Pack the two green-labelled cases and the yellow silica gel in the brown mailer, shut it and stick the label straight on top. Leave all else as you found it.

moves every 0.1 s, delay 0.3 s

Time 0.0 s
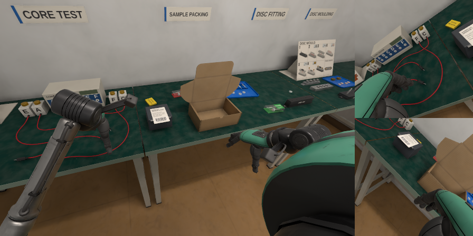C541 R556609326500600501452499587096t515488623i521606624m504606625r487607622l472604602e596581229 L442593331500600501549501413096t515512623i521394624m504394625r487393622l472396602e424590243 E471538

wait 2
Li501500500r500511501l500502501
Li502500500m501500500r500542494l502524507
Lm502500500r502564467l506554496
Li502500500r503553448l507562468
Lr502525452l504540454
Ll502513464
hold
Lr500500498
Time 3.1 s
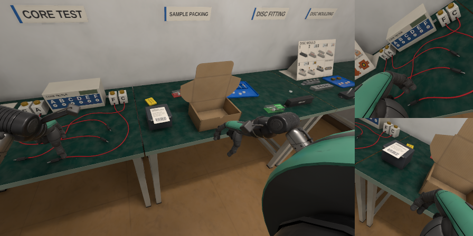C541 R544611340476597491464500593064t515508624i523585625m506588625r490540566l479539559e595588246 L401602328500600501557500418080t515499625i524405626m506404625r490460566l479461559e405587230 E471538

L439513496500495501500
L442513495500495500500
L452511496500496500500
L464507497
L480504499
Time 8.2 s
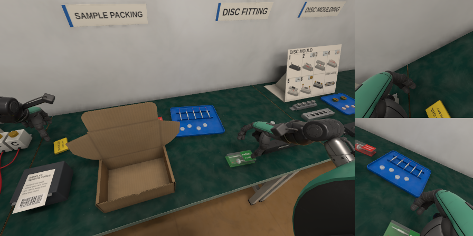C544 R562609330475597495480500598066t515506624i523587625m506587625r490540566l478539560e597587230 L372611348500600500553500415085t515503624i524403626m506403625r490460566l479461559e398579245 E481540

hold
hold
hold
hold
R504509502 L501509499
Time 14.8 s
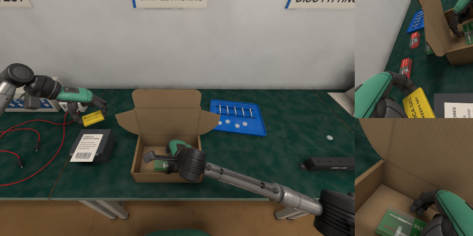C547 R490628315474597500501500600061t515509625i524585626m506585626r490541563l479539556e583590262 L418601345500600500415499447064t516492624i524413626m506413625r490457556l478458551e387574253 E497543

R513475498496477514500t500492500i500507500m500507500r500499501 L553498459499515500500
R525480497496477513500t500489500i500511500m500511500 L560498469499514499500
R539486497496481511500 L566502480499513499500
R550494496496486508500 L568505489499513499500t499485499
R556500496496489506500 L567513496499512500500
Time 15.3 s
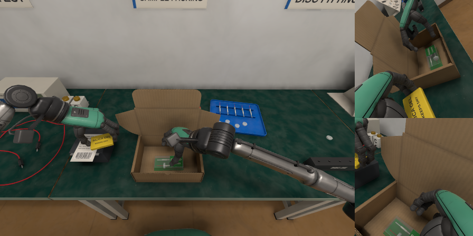C547 R491610313459590485468502595065t515507625i524587626m506587626r490541566l478539559e597579264 L438602318499600501404500472064t516492624i524413626m506413625r490457556l478458551e383575240 E497543

R557503496497490505500 L565521501500511500500
R557503496497491505500 L557532504500509500500
R557502495497491504500 L547542504500508499500
R556502499497491504500 L530543503501505499500
R554503505497491505500 L515537501501502499500t501487500i499506500m500507499
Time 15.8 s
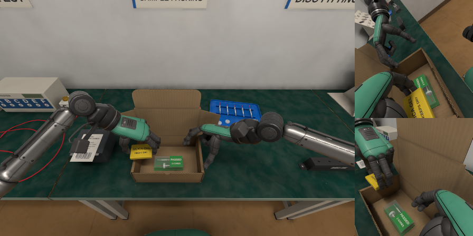C547 R515606310453583468445501583083t515498625i524596626m506596626r490540566l479539559e616558252 L471607312499600500400499493064t515492624i524413626m506413625r490457556l478458551e397585253 E497543

R544505520497495505500 L504524501t500494500i500503500m500503500
R531506536497500504500 L500512500t500501500i500499500m500499500
R517508548497505503500
R507509554498508502500e482531528 L499501501500500500500t500501500i500498500m500498500
R501510555499509501500 Lt500502500i500498500m500498500
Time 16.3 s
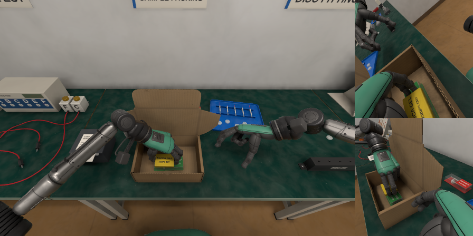C547 R542608312452577459434500575083t515498625i524596626m506596626r490540566l479539559e621548245 L485625313500600500400500501065t514493624i524413626m506413625r490457556l478458551e407591256 E497543

R498510555499509500500 Lt500503500i500496500m500496500
R490510551499508500500 Lt500507500i500494500m500494500r500501502l501502502
R479509546500507500500 Li500496500m500496500r500502506l501503503
R466508536500505500500 Lr500501504l500501504
R456507525 Lt501501500r500501503l500501503
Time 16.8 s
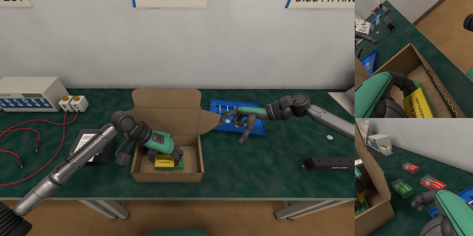C547 R547612338444574462444500583083t515498625i524596626m506596626r490540566l479539559e612563259 L485626313500600500400500501071t514496624i524410626m507409625r490457556l478458551e407591255 E497543

R450506515501502500500e477507520 Lr500500502
R449505510e479505517 Ll500500502
R449504507 Lr500500502
R448505506500500499500 L500500499r500500502l501500502
R455503506 Lr500500502l501500502
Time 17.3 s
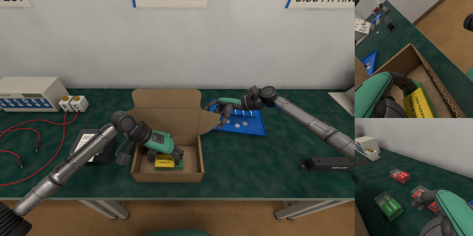C547 R530616355441572465450500586083t515498625i524596626m506596626r490540566l479539559e598570273 L485626314500600500400500501081t515502624i524406626m507406625r490459561l478461555e407591255 E497543

R465503505 Lr500500502
R480501503501500500500 Lr500500502l500500502
R491501500
R499500500 Lr500501501
hold
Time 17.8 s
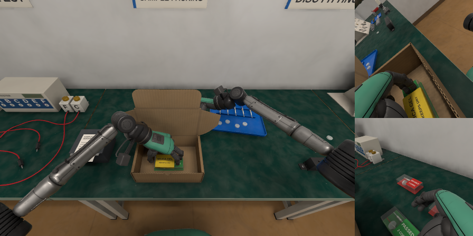C547 R507619359441573465450501587083t515498625i524596626m506596626r490540566l479539559e586573281 L485626314500600500400500501081t515502624i524406626m507406625r490459564l479461558e407591255 E497543

hold
R498506499 L500492500
R494515497500499500500 L500480500
R492521496 L499466500
R493522496t500499500m500499500 L496456500501502499500t500498500m500501500
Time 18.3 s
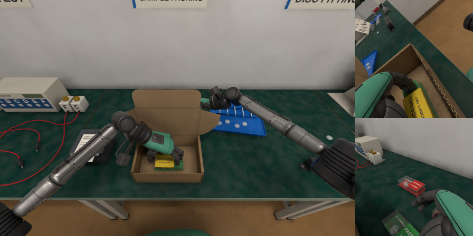C547 R505619359441573466450500586083t515498625i524596626m506596626r490540566l479539559e585573281 L485626314500600500400500501081t515502624i524406626m507406625r490460566l478461559e407591255 E497543

R494521497t500503500i500496500m500496500 L487456500503505498500t500493500i500506500m500507500
R496519497t500505500i500495500m500494500 L477462501505509496500t500488500i500511500m500512500
R497512498t500510500i500490500m500490500 L469471501506512494500t500488500i500511500m500512500
R499505499t500510500i500489500m500488500 L466478501506513493500t500498500i499500500m500501500
Rt500509500i500489500m500488500 L471485500505511494500t500493500i500502500m500503500r500500499l500500499
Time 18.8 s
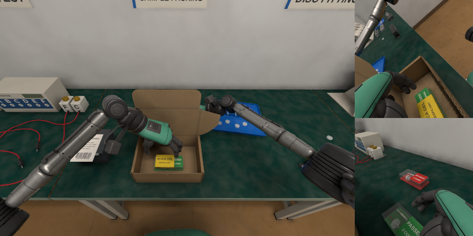C547 R502628357441573465449500586083t515498625i524595626m506595626r490540566l479539559e580577281 L483610314501600502400501504078t515499624i524407626m507407625r490460566l479461559e404587259 E497543

Rt500509500i500489500m500488500 L478490500504509496500t500498500i500503500r499500500l501500500
Rt500499500i499500500m500500499 L488494500502505498500t500496500i500503500r499500500
Rt500504500i499500500m500501499r500500498l500500499 Lt500501500i500500499m500501500r500500501l500500501
Rt501509500i499498500m500500499r500500497l501500497 Lt500499500i500501500m500501500
Rt501515498i500492499m500493499r500500497 L500500500t500494500i500504500m500503500r500500499l500500499
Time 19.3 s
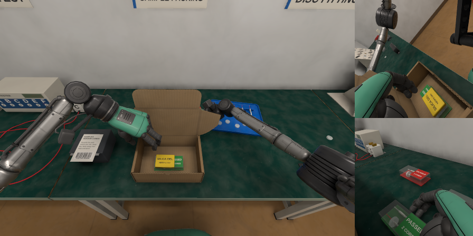C547 R501632357441573465449500586056t515509625i524582626m506579626r490540566l479539559e579578281 L469599314513599511403510524056t515488624i524416626m507417625r490460565l479461559e395582255 E497543

Ri500491499m500492499r500500497 Lt499500500i500501500m500501500r500499500l501500500
R501490501t501512498i500488499m500492499r500500497l501501498 Lt500501500i500501500r500499500
R504477502t501513499m500492499l501501498e512490503 Lm500499500r500500501
R516469503r500500497l500500498e520486501
R530468502t501515498r500500497l500500498e525486496
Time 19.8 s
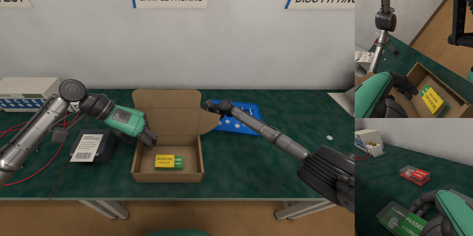C547 R501632357441573465449500586050t515514624i524581625m506577625r490540563l479539556e579578281 L468598314513599511404510525049t515484624i524420625m506420625r490460566l479461559e395582255 E497543

R543473500e527487491
R551480499t502515498i499491499r500501497l500501498e527489488
R556486497e526490486
R557487497e524490485
R557487494500501501500e525489483
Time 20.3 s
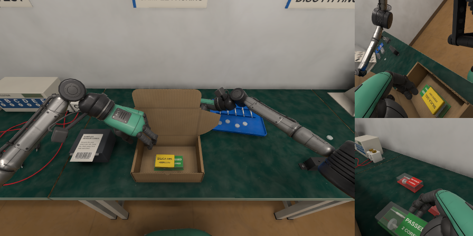C547 R512618358442574466449500586049t514513624i524579626m506575625r490540559l479540553e589572279 L468598314513599511404510525053t515487624i524419625m507420625r490460567l479461560e395582255 E497543

R556488491500503501500r499501499l500501499
R556488486499505500500
R555488483499506500500
R554489479500508500500t503515498r500502499
R552490477500509500500
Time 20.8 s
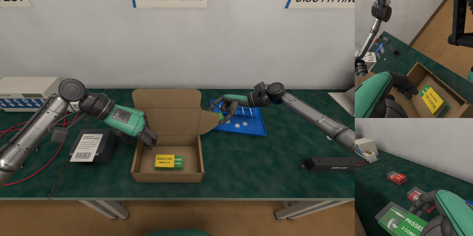C547 R540612355440573467451499587049t515513624i524579626m506575625r490541557l479541552e603567270 L468598314513599511404510525053t515487624i524419625m507420625r490460567l479461560e395582255 E497543

R544492479500508500500
R534493484499506500500
R520496490499504500500
hold
hold
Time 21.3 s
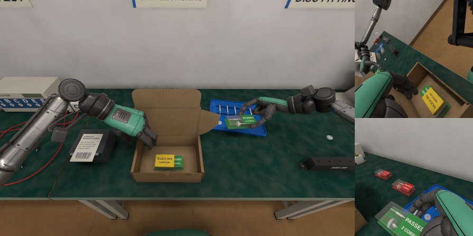C547 R567606345437573476464499593049t516513624i524579626m506575625r490543556l478542551e616557253 L468598314513599511404510525053t515487624i524419625m507420625r490460567l479461560e395582255 E497543

hold
hold
B497503500
B490509500
B480518500
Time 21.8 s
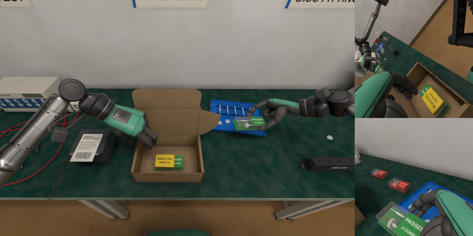C547 R572605343436573477467500594049t516513624i524579626m506575625r490543556l478542551e619554250 L468598314513599511404510525053t515487624i524419625m507420625r490460567l479461560e395582255 E497543

B471525500
B464531500
B461534500
B461534500
B463532499
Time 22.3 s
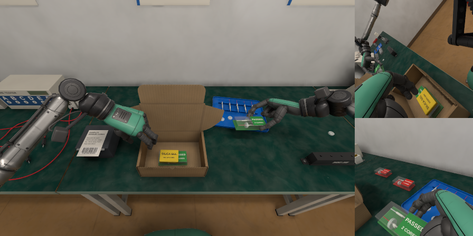C548 R572606342436573477467501594049t516513624i524579626m506575625r490543556l478542551e618554249 L468598314513599510404510525053t515487624i524419625m507420625r490460567l479461560e394581254 E497543

B468528499
B474523500
B483515500
hold
hold
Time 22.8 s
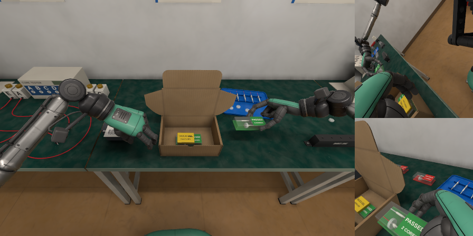C547 R572605343436573477467500594049t516513624i524579626m506575625r490543556l478542551e619554250 L468598314513598511404510525053t515487624i524419625m507420625r490460567l479461560e395582255 E497543

hold
hold
hold
hold
hold
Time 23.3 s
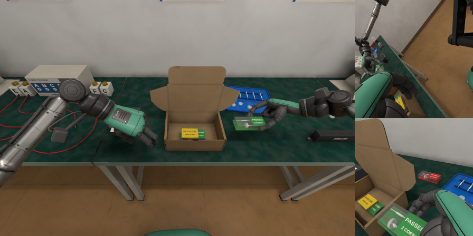C548 R572606343436573477467500594049t516513624i524579626m506575625r490543556l478542551e618554249 L468598314513599511404510525053t515487624i524419625m507420625r490460567l479461560e394582254 E497543

hold
hold
R487500501 L501493516502503498500
R471499500500501500500 L502485532504507497500
R455499501 L503478548505510495500
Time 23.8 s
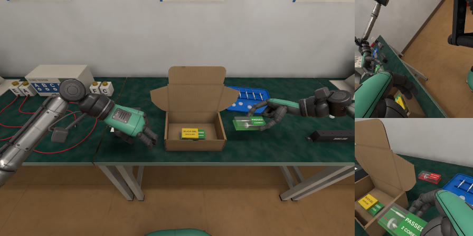C547 R572605343436573477467500594049t516513624i524579626m506575625r490543556l478542551e619554250 L468598314513598511404510525053t515487624i524419625m507420625r490460567l479461560e395582255 E497543

R448500502500502500500 L504475557506512494500
R444500502500502500500 L504473561507512493500
R444499501500502500500 L504472561507512493500
R444498501500502500500 L504473560507512494500
R444498501500502500500t501515498i498491499 L504475557507512494500
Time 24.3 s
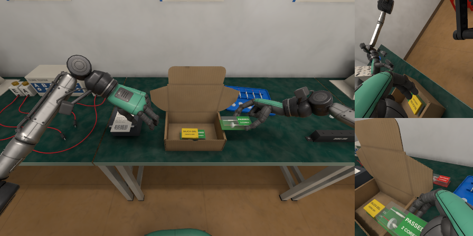C547 R559605343436573478468500595049t516513624i524579626m506575625r490543556l478542551e617556252 L469592329520597514408513536053t515487624i524419625m507420625r490460567l479461560e403578270 E497543

R444499501500502500500e486510520 L503480546506509496500
R446501501501502501500 L502486532505506497500
R457511503501502501500 L500492516503503499500
R471522504
R487528505
